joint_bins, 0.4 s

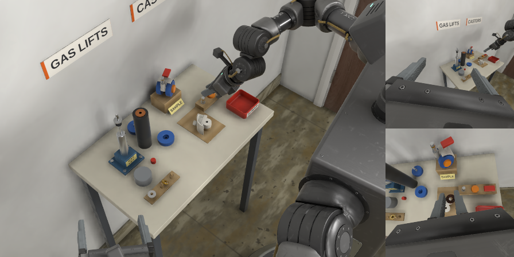R joints 75 37 -89 116 -71 -51 -25, 572 -209 148, 63 5 -77, 6 -100 -2, 22. L joints -32 60 52 131 -42 15 -119, 426 400 368, 75 -64 -20, -67 -70 -26, 110. Torso joints 736. Camera 64 642 1179, 35 -52 -78, -84 -55 -1

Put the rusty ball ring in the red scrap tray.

106 170 129 136 159 125 99 0 128 128 128 128 128 128 128 255 128
